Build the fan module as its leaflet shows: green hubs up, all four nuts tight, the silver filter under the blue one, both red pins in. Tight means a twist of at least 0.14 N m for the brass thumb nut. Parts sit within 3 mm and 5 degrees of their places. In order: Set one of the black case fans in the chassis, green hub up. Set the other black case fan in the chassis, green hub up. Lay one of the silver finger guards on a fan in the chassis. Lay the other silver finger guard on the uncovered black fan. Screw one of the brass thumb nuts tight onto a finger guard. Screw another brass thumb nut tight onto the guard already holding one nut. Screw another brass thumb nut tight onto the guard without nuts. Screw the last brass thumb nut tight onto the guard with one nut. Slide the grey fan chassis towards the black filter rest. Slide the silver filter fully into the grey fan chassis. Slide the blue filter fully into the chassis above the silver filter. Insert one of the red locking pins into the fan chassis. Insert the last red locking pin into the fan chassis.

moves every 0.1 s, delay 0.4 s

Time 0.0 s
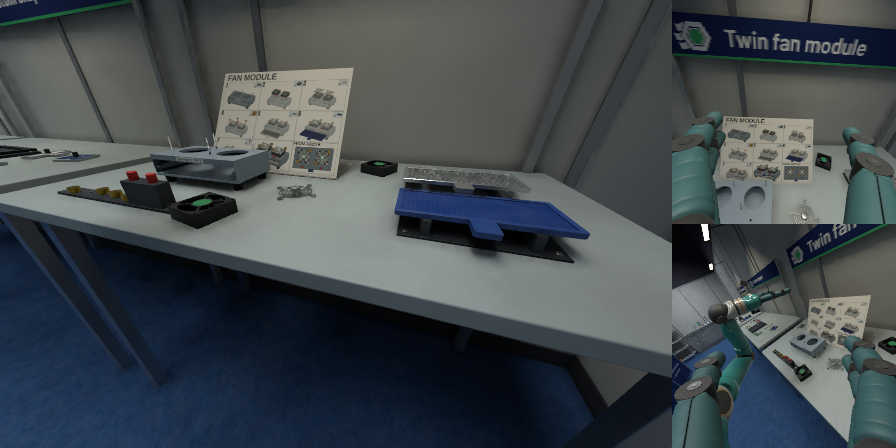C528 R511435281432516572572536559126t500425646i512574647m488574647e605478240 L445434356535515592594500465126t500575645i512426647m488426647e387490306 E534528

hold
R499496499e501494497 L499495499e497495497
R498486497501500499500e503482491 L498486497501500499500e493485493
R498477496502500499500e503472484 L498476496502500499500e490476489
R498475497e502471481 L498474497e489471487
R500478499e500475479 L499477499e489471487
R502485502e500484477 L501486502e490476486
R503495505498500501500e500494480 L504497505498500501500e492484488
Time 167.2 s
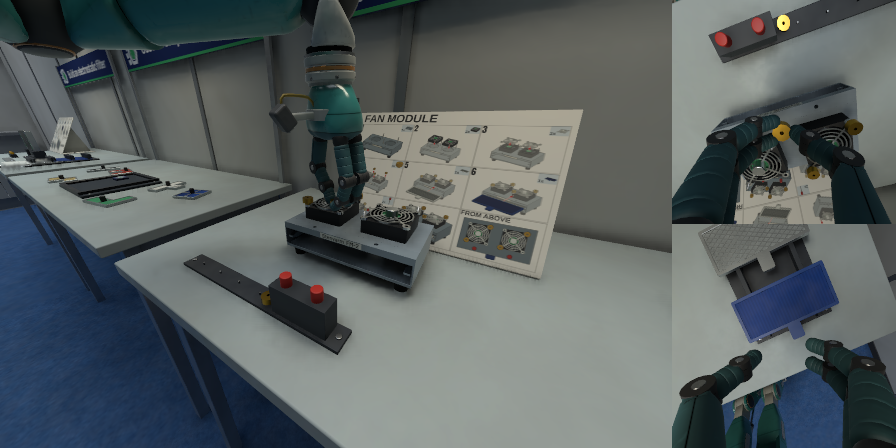C525 R607515238521596518560502420047t500467645i512531646m488531646e618452157 L502527332503600505426499567009t500514645i512488646m488487646e426474324 E532525

L511509505499495500500
L505506503
hold
hold
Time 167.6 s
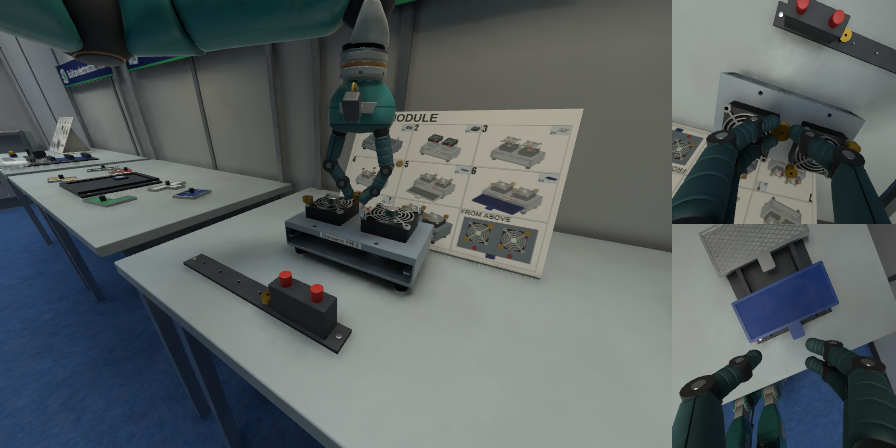C525 R607514238521596518560502420047t500467645i512531646m488531646e618452157 L510527335500600501403500526009t500514645i512488646m488487646e435475325 E532525

hold
L500500500
hold
hold
L500501500500497500500
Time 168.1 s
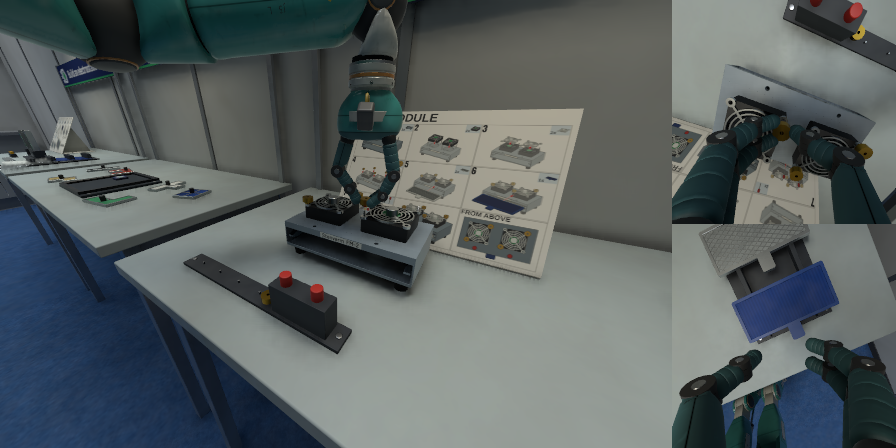C525 R607514238521596518560502420047t500467645i512531646m488531646e618452157 L512529336500600500403500524009t500514645i512488646m488487646e438477325 E532525

L500503500500492500500
L499504499500490500500
L499505499500492500500
L499504500500496500500
L500505500
L500505500
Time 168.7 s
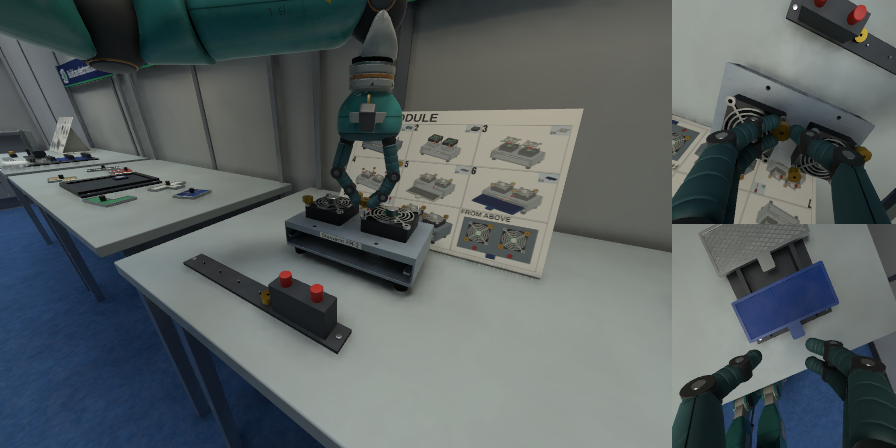C525 R607514238521596518560502420047t500467645i512531646m488531646e618452157 L512530336500600500401500517009t500514645i512488646m488487646e438477325 E532525

L500505500
L500503500t500489495i500508497m500508497
hold
L500501500
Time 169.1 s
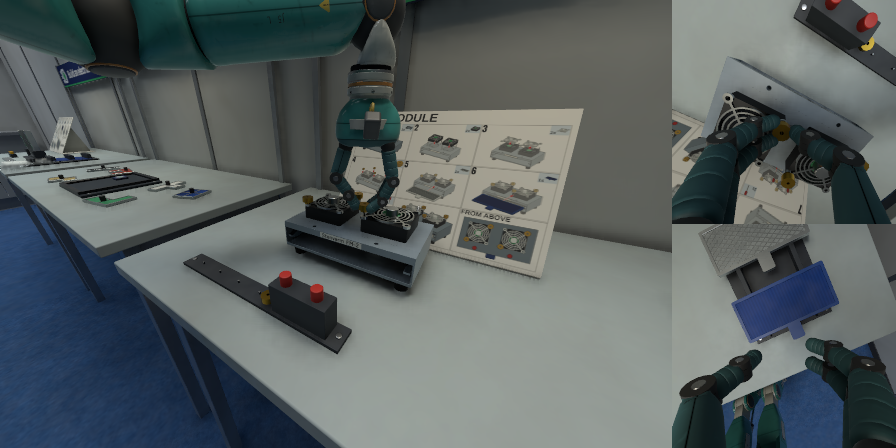C525 R607514238521596518560502420047t500467645i512531646m488531646e618452157 L512531336500600500401500511009t500514645i512488646m488487646e438478325 E532525

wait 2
L500501500500507500500
L500501500500518500500
L500501501500534500500
L500501501500548501500
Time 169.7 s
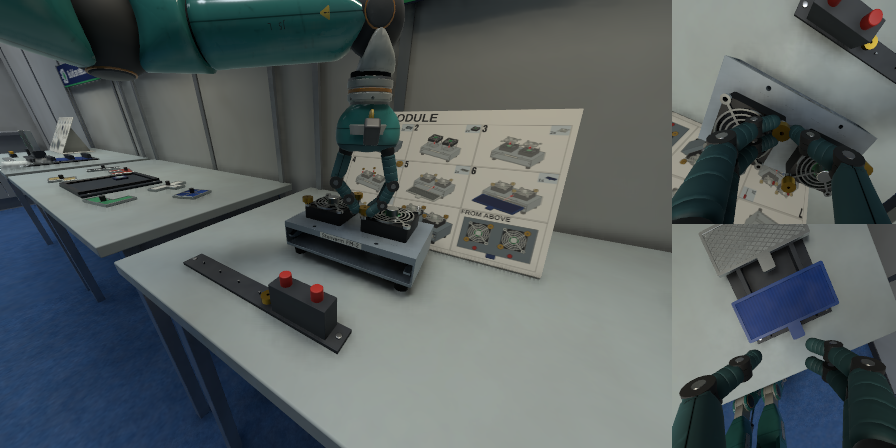C525 R607514238521596518560502420047t500467645i512531646m488531646e618452157 L512533336500600500401500512009t500514645i512488646m488487646e438479325 E532525

L501501501500554501500
L501501501500555501500
L501501501500556500500
L501501501500556500500
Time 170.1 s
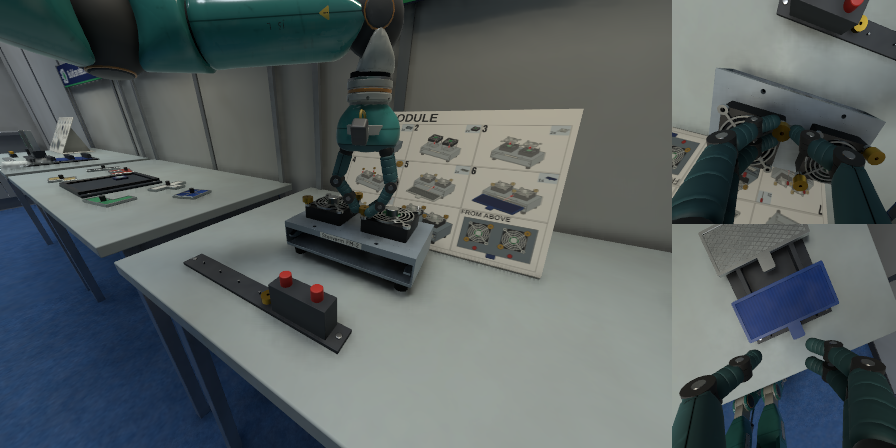C525 R607514238521596518560502420047t500467645i512531646m488531646e618452157 L512533336500600500408500538009t500514645i512488646m488487646e438478325 E532525

L501501500501556500500
L502501500501556500500
L502501500500556501500
L502501499500555501500
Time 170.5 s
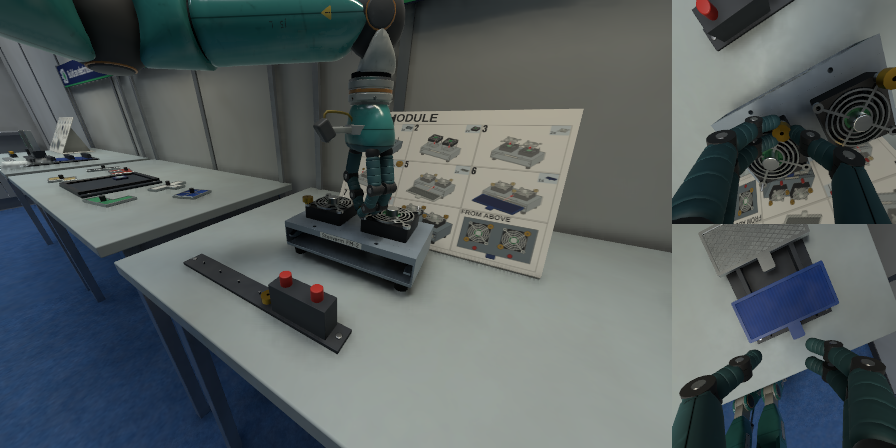C525 R607514238521596518560502420047t500467645i512531646m488531646e618452157 L512533337500600500464500593009t500514645i512488646m488487646e438477325 E532525

L501501499500555500500
L501501499500556500500
L501501499501556500500
L501501499501556500500
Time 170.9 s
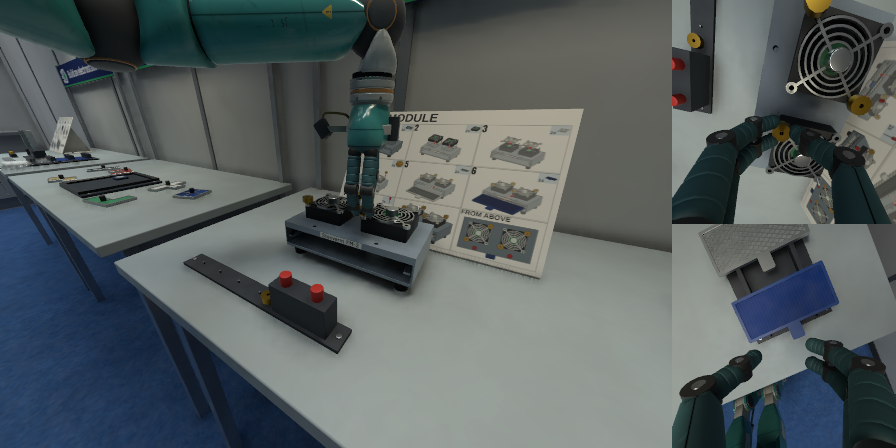C525 R607514238521596518560502420047t500467645i512531646m488531646e618452157 L512533337500600500545500589009t500514645i512488646m488487646e439476325 E532525

L501501499500556500500
L501501498500556501500
L500501498500556500500
L500501499500556500500
